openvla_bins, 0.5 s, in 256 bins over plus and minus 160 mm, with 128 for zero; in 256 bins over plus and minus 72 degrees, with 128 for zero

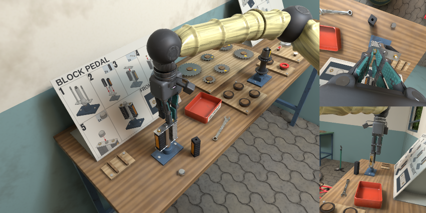R 25 23 755, 6 74 66, -72 49 -49, 9. Camera 667, -6 -75 -66

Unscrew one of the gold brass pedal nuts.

130 125 127 129 146 143 55
